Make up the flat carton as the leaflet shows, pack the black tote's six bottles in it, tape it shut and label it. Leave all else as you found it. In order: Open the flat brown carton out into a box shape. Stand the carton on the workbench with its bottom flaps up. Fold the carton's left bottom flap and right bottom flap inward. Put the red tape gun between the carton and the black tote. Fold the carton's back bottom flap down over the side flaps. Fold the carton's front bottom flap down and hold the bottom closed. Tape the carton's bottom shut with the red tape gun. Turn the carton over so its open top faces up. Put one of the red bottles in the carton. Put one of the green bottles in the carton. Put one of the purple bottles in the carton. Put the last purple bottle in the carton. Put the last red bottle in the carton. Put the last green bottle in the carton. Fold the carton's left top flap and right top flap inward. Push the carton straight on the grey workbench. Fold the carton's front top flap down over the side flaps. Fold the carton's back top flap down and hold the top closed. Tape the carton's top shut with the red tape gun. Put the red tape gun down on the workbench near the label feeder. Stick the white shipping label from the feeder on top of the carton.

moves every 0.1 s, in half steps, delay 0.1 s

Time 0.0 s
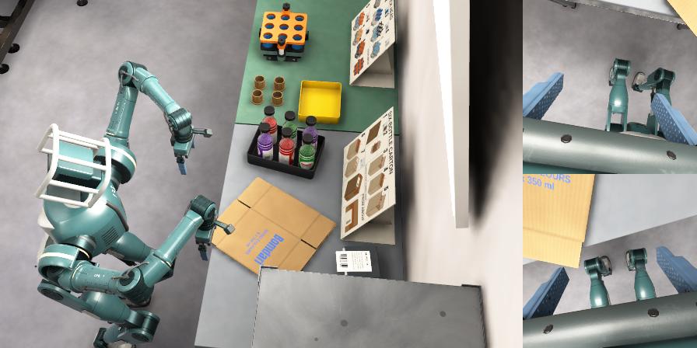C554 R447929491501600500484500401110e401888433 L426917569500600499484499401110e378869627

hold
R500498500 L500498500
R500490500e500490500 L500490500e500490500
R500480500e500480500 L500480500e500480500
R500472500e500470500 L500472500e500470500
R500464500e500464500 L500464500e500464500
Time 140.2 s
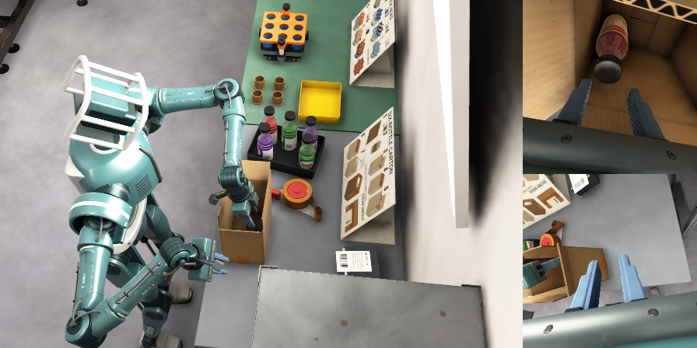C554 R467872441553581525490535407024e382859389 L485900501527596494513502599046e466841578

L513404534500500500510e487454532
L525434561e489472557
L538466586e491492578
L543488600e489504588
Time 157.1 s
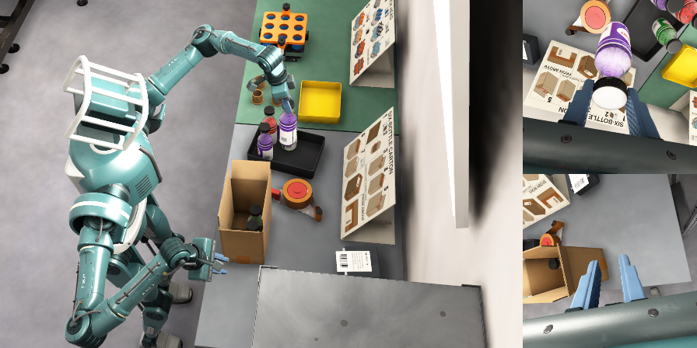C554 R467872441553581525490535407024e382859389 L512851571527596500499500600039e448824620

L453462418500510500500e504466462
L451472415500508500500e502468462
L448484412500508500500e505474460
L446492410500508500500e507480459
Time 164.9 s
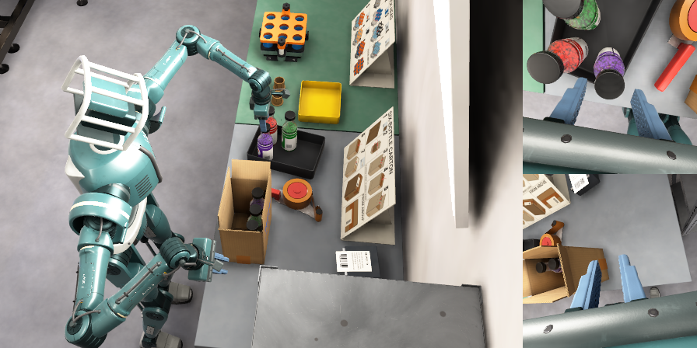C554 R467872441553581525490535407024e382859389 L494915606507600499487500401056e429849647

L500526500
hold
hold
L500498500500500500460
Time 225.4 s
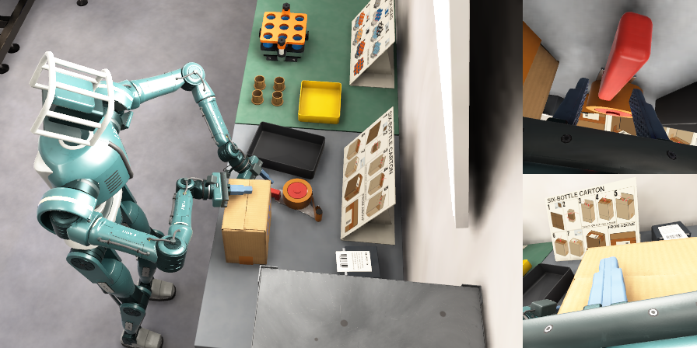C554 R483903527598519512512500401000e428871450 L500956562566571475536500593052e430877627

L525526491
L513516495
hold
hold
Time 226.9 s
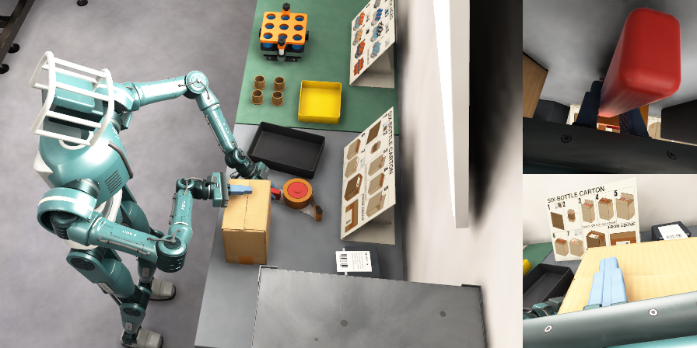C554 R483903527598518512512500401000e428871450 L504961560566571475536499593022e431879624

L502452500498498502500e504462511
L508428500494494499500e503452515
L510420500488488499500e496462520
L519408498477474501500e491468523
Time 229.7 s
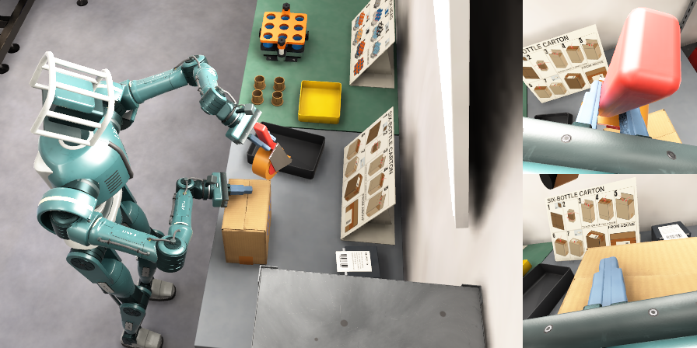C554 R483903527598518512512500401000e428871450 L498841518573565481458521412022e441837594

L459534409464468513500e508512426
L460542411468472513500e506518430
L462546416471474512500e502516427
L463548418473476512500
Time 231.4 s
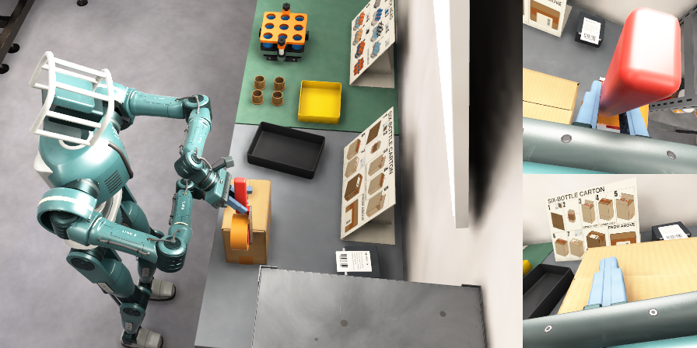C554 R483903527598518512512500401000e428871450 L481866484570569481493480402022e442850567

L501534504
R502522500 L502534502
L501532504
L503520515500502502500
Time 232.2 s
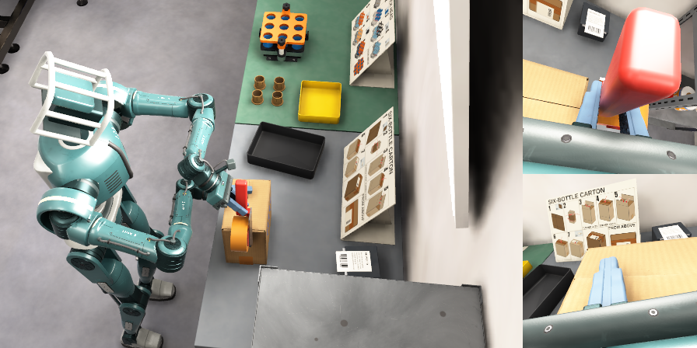C554 R483903527598517512512501401000e428871450 L481874490569569476492475404022e444856575

hold
hold
hold
L506482520510498500500
L506460528504498501500
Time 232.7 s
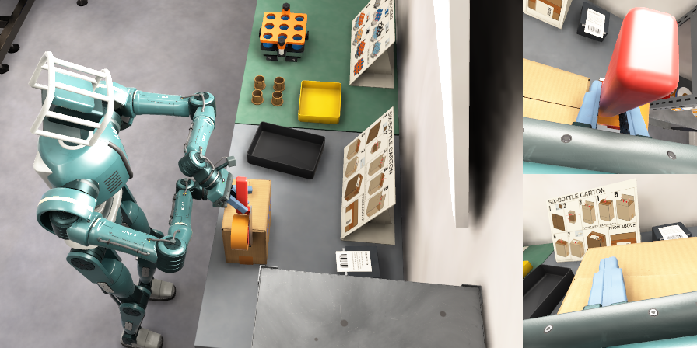C554 R483903528598517512512501401000e428871450 L481874491569569476492473404022e444857577

L507448534500500500500e501470525
L506450536498500500500e500470529
L508464545492500500500
R502522498 L508482555485500501500
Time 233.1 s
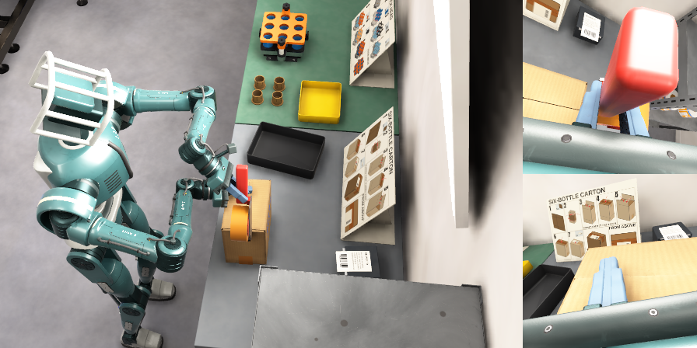C554 R483903528598517512512501401000e428871450 L482864495568566469493464407022e444855585

L510498564481500502500
L508508563481498502500
L509516559481498502500
L509520559481498502500
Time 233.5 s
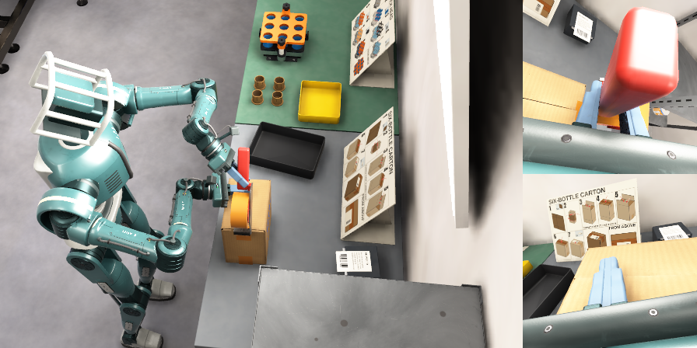C554 R483903528598517512512501401000e428871450 L482863507567559455493444417022e443864602

L509524561483500502500
L509528561485500503500
L507530559483500504500e463530574
L509532561485500505500e457530572
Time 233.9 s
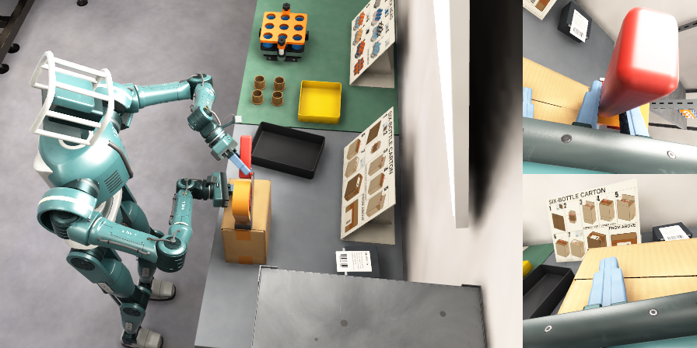C554 R484903528598517512512501401000e428871450 L484866520567550445494430429022e435874618

L508526563489500504500e457522564
L508524565493498503500e455514562
L509518568498498502500e457500556
L510514566
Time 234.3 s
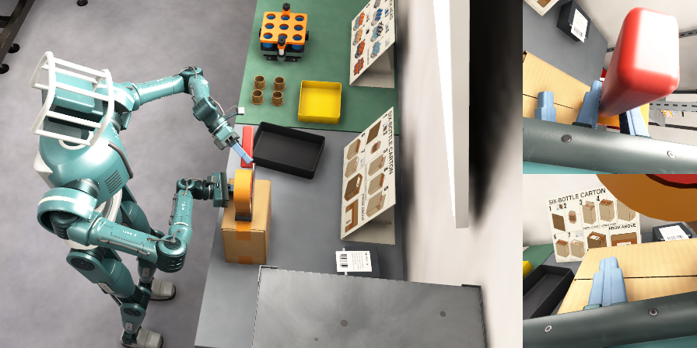C554 R484903528598517512512500401000e428871450 L485870533566543439495421439022e425878633

L508512557504500501500
R498518498 L507512543
R484508498498498508500 L507510522
R469498499 L506510508
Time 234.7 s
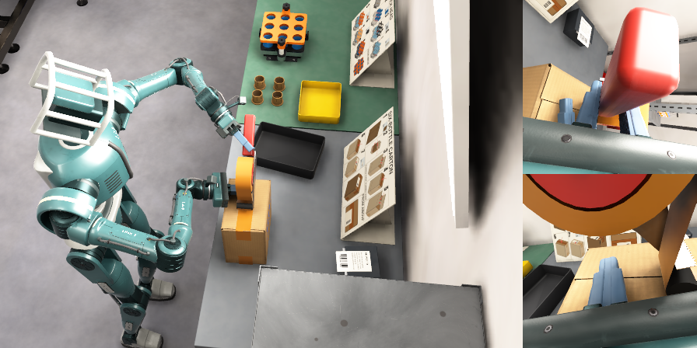C554 R483903528598518512513500401000e428871449 L485871544566542438495420441022e418877640

R452496502
R441500505e501506506
R458512505e502506511 L501508504
R483522502 L502510511
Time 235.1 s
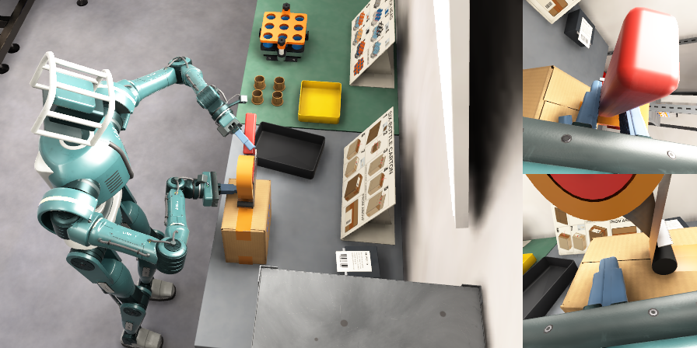C554 R472903528597520513514500401000e428872450 L486871544566542438495420441022e418877641

R496522499 L506510530506500501500
L507512551
L510510566
L509510572
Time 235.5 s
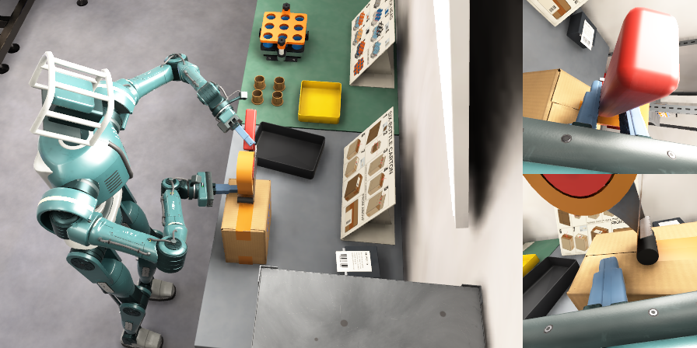C554 R471903529598517513513501401000e428873450 L486871552566541437495419441022e411875647

L510510574506498501500
L511512572
L511512572506500501500
L510514566504500501500
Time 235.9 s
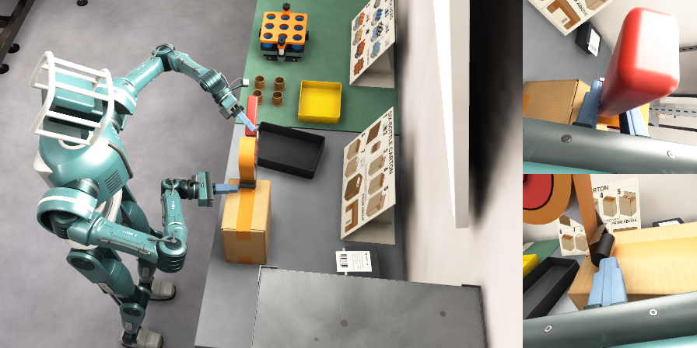C554 R471903529598517513513501401000e428873450 L487871568566541437495419442022e400870654

L509522559502500502500
L508528549500500502500
L507526524496500501500
L504520501492498500500
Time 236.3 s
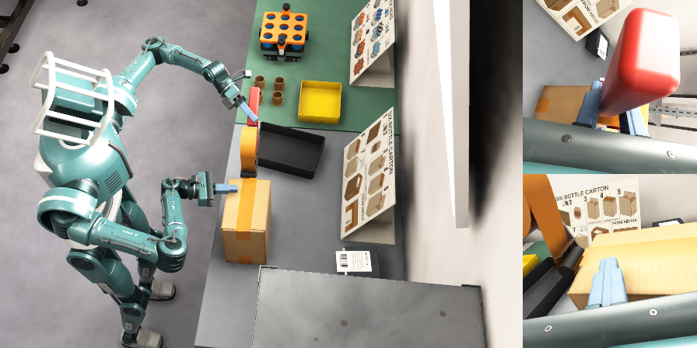C554 R471903529598517513513501401000e428873450 L488876579565541436495418442022e393868658

L500514482
L500502473
L500498480
L501496486492502500500
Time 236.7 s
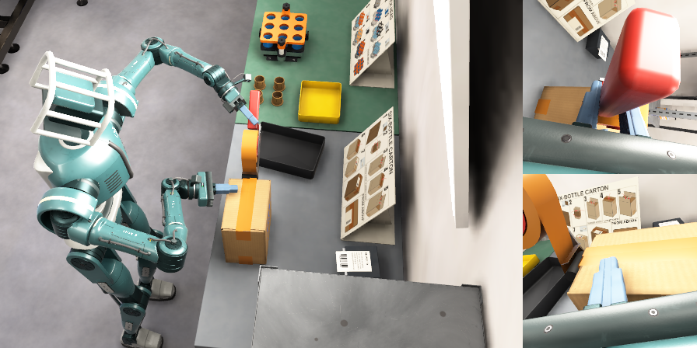C554 R471903529598517513513501401000e428873450 L488878577566541438496419442022e394869657

L501498488
hold
L501502488
L501516488
L501534486
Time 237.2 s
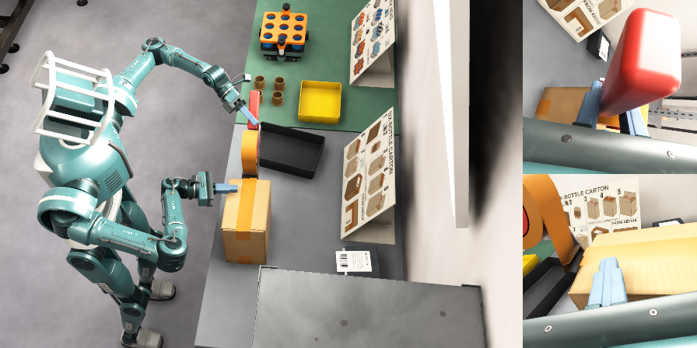C554 R471903529598517513513501401000e428873450 L488879577566541437496419442022e394869657

L500544484493502503500
L499542479495502503500
L497518469506504501500
L496492454516504500500
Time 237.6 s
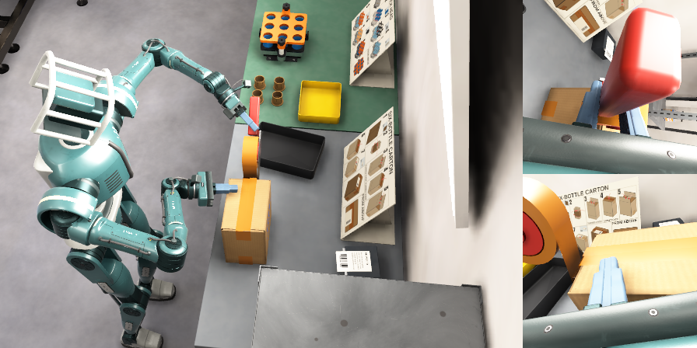C554 R471903529598517513513501401000e428873450 L488887576567543439496421439022e395871656

L499474451519504498500e548510476
L499470451519502498500e556504470
L499470451519502498500
L498470454519502498500
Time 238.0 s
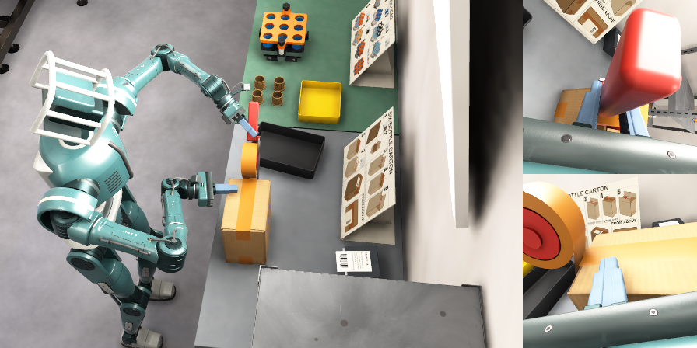C554 R471903529598517513513501401000e428873450 L488883567567555450495436423022e407873650

L499474461515502497500
R501518496 L498482471512504501500
R498506498 L500484498504504501500
R492492498 L504480528
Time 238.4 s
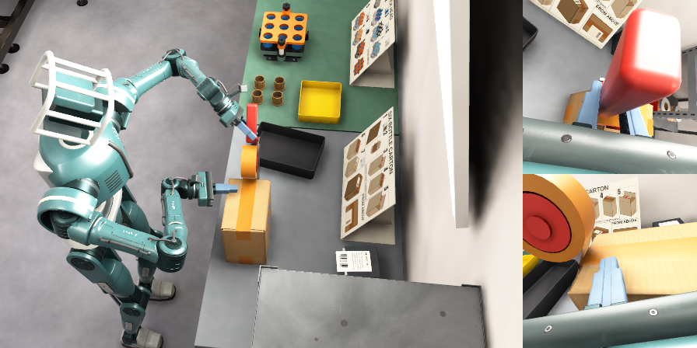C554 R471903529598518513513500401000e428872450 L487877562567561459494449414022e414872645

R475484501 L504458544494500501500
R458478503 L503434544
R444480504e505494513 L502416537494498499500
R441484505 L503410533492498498500
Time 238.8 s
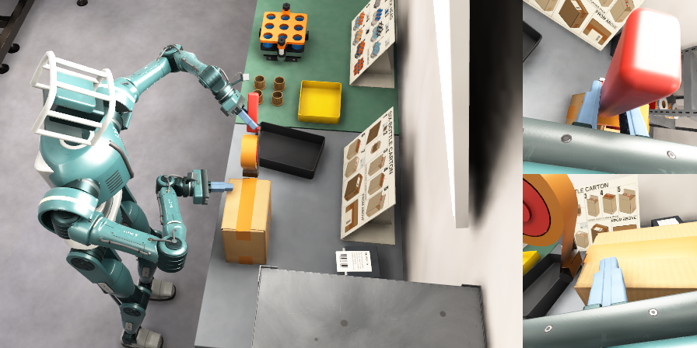C554 R463899529597521513513500401000e428872451 L488864571567560456494446416022e411867648

R452488506 L502424527
R465492502 L502446519496500499500
R482496500 L500472508496500499500
L500490502
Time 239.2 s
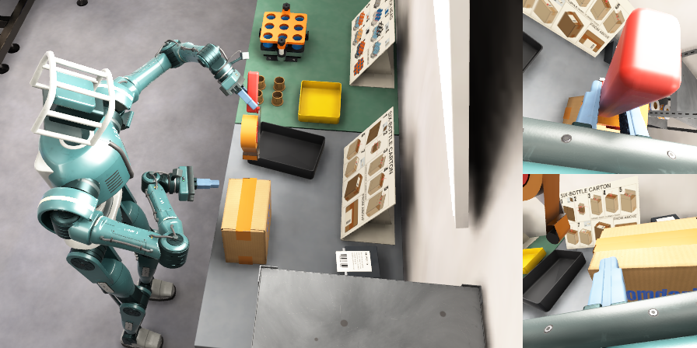C554 R455897530597521513513500401000e429873454 L488852576567559455494444418022e412863648

R500500500 L500498500
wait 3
L498498500
L496498499
hold
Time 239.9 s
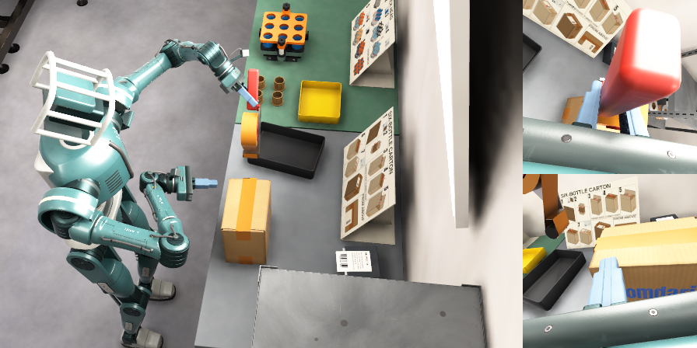C554 R455897530597521513513500401000e429873454 L488852576567559455494443418022e412863648

hold
hold
B501499500
B501496500
B501492500
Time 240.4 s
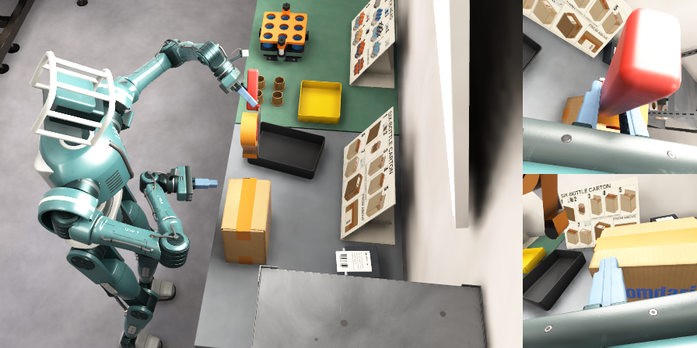C554 R455897529597521513513500401000e429873453 L488852575567559455494443418022e412863647

L498496498 B502488500
B503484500
B504480501
B504477501
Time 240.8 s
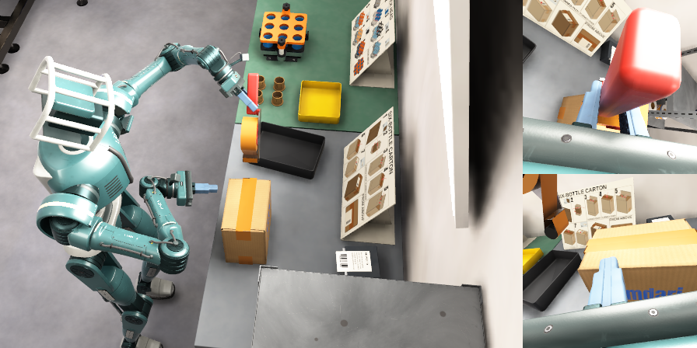C554 R455897523597521513513500401000e429873447 L489852569567559455494443418022e413863640

B505474500
B505471500
B506469501
B506467501
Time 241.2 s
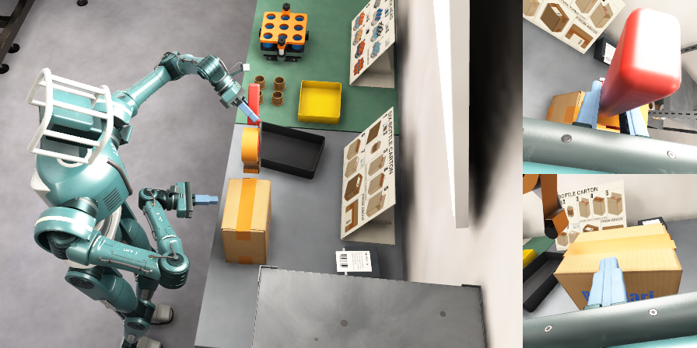C554 R456897508597521513513500401000e430873434 L490852554567559455494443418022e413863628

B506465500
B506463500
B507462501
B507463501
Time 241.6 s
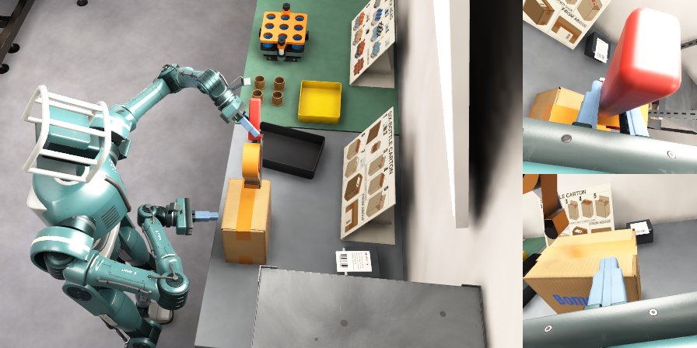C554 R457897494597521513514500401000e432873418 L490852540567559455494444418022e414863612

B507462501
B507463501
B507464500
B506465500
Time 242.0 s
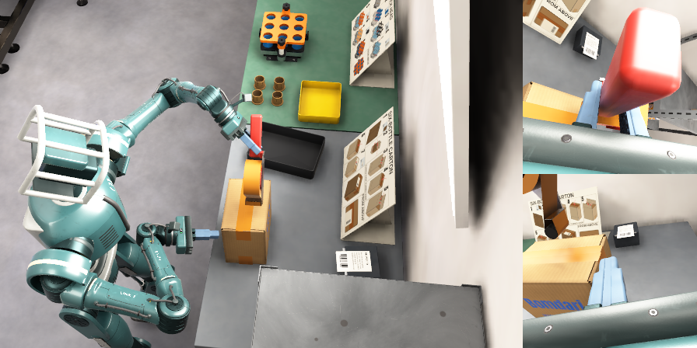C554 R459897475597521514514500401000e433873402 L492852522567559455494444418022e415863595

B506467501
B505469501
B505471500
B505474500
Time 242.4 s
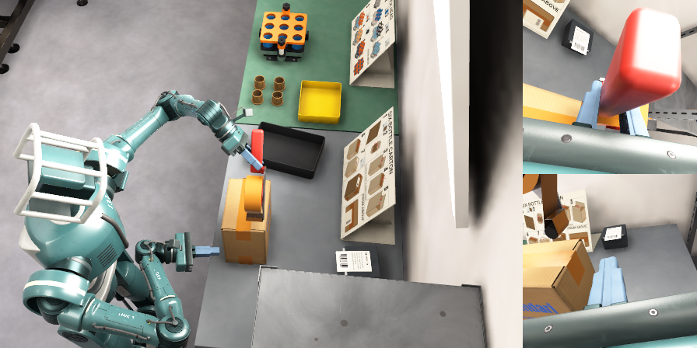C554 R460897462597521514514500401000e434873388 L493852508567559455494444418022e416863581

B504478501
B503482501
B503485500
B502488500
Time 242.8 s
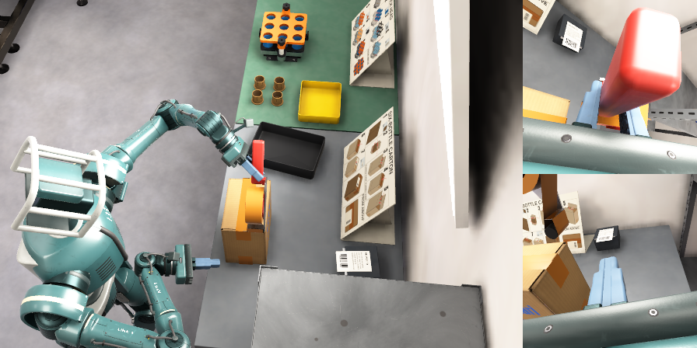C554 R460897455597521514514500401000e435873379 L493852502568559455495444418022e417863573

B501492500
hold
hold
hold
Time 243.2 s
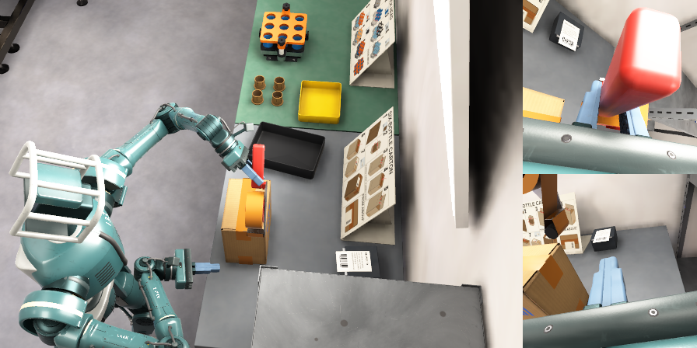C554 R460897453597521514514500401000e435873377 L493852499568559455495444418022e417863571

hold
hold
L505494489512510492500
L513492476528520484500
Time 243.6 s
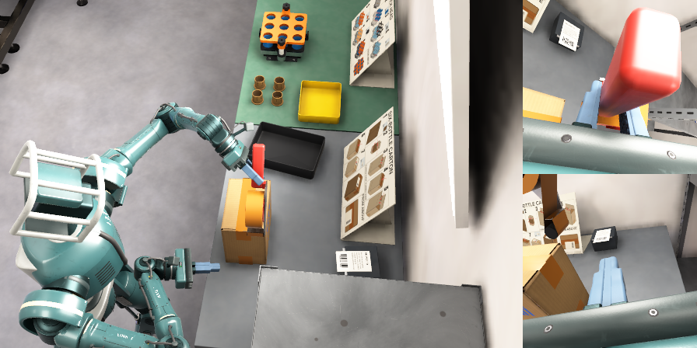C554 R460897453597521514514500401000e435873377 L494852499567559456491447416022e418863570

L520494466540528476500
L521496460547534474500
L522506458551538473500
L522516456551538473500
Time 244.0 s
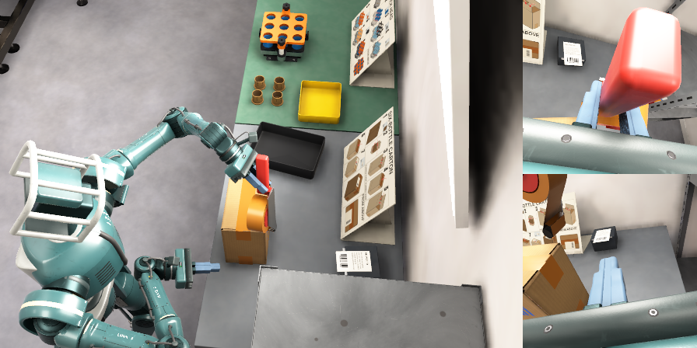C554 R460897453597521514514500401000e435873377 L499852490569561461462484409022e426861563

L522530456551538474500
L522540456553540475500
L520548457552540477500
L520556457554540477500e520500476
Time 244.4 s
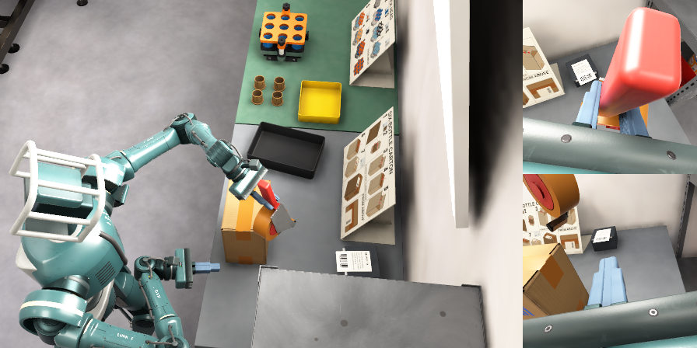C554 R460897453597521514514500401000e435873377 L504863479570563467436533430022e432862556

L520564457554540479500
L518572457554540479500
L518578457553540481500
L518582457555542482500
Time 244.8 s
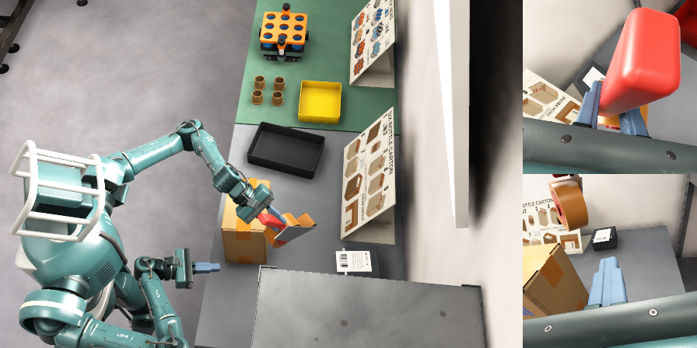C554 R460897453597521514514500401000e435873377 L508877471570565472429562467022e437864550

L517584459555542482500
L517590459555542482500
L517592461555540484500e522510458
L517598459556542486500e523508452
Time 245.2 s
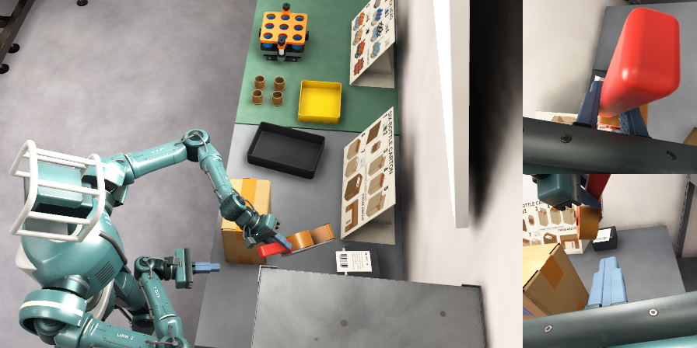C554 R460897453597521514514500401000e435873377 L513897462571567477436574518022e441867542

L519594461556542486500
L517596461556542486500
L517596463556542486500
L517596463558542488500
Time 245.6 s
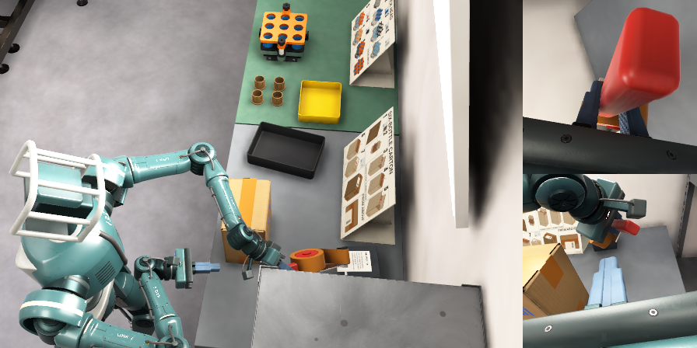C554 R460897453597521514514500401000e435873377 L517919453571568482457562566022e445871530

L518592465558542488500
L518588465556542490500
L518586467556542490500
L517582469555542492500
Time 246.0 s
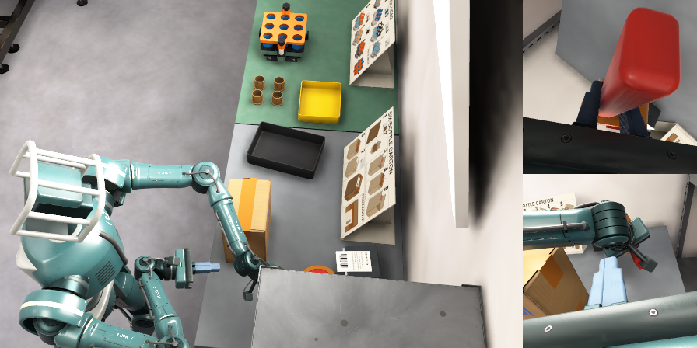C554 R460897453597521514514500401000e435873377 L521939445570570488487529595022e448875514

L514568474546534494500
L510556482534524493500
L507548489520514494500
L503542497509506496500
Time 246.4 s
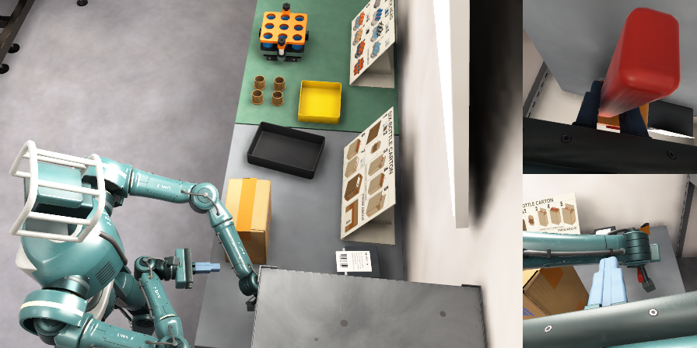C554 R460897453597521514514500401000e435873377 L523953441570571492508503600022e446881501

L502538500505502497500
L500534500504500499530
L500520500
hold
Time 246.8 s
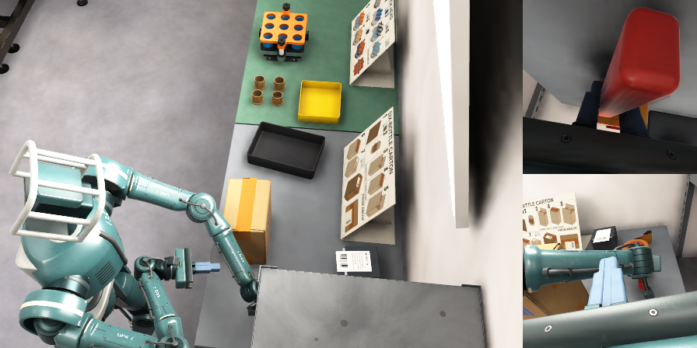C554 R460897453597521514514500401000e435873377 L523960441570571493509500600031e444885496

hold
hold
hold
hold
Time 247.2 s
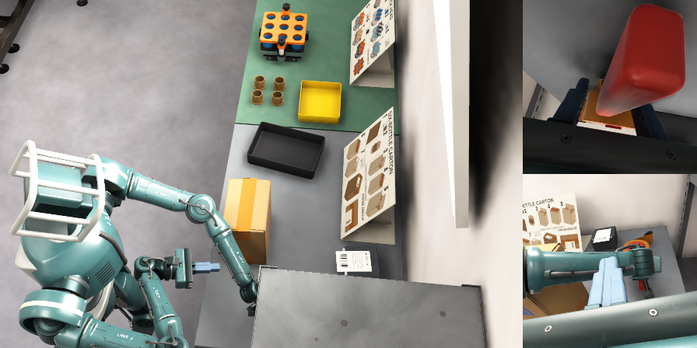C554 R460897453597521514514500401000e435873377 L523960441571570494509500600052e444885496

hold
hold
hold
L500500502
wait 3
R509482486484498498526 L483482502e510478521
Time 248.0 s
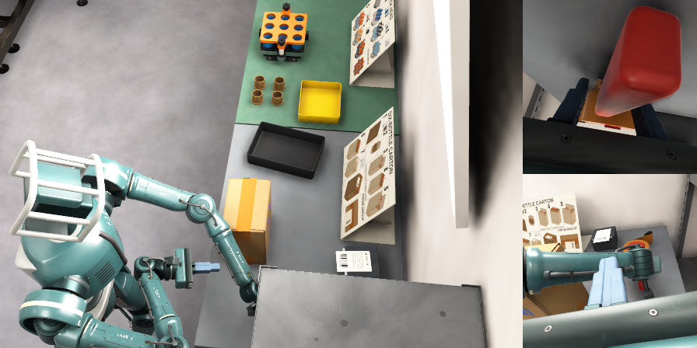C554 R460897453597521514514499401000e435873377 L523960441571571494509500600052e444885497

R521462472467498499500 L464462504
R530444458451498499500 L452442506
R537436447441496499500 L450426505
R543436436437496498500e480398444 L469410503
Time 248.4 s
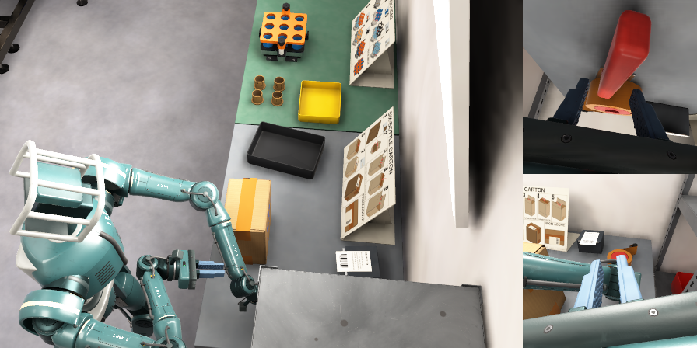C554 R466886445597523508516467407026e434858370 L514949442571570493509500600052e448876507

R548442431437496498500e471402448 L489402502500500500500
R549456427434496500500e464418449 L498398500
R548472425434496500500e461432452 L500398500
R549492419435496498500e461450454 L500402500
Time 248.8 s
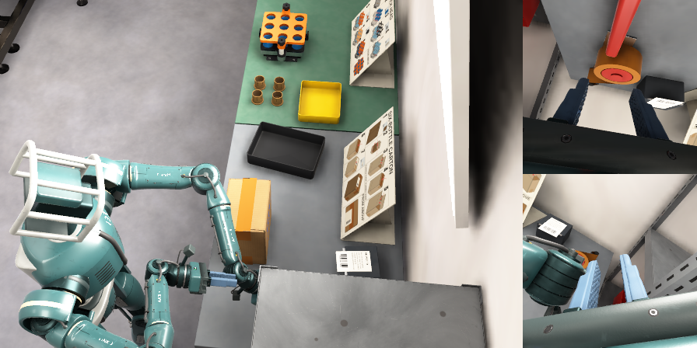C554 R476877429597524500518427434026e427839358 L512927442571570493509500600052e449863513

R547512416437496498500e466468462 L500406500
R540534421441496499500e477488472 L500428500
R535550426445496498500 L502450500
R529564433453496498500e492538470 L502476498
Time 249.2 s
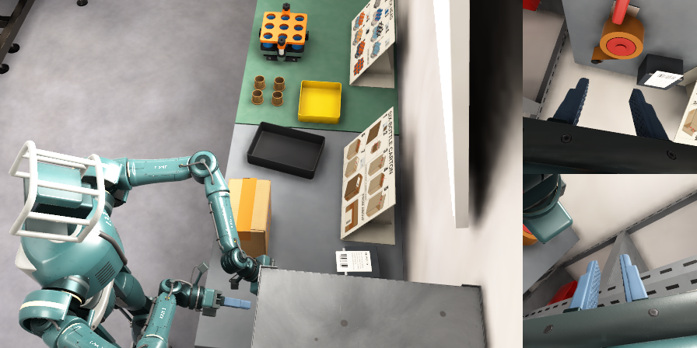C554 R486883411598520492518405474026e421836351 L512911442571570493509500600052e449855515

R521568443461498499500e495566466
R514558456471498500500e491564465 L500500500
R509538471482498500500e492548480
R503520486490500500500e495526487
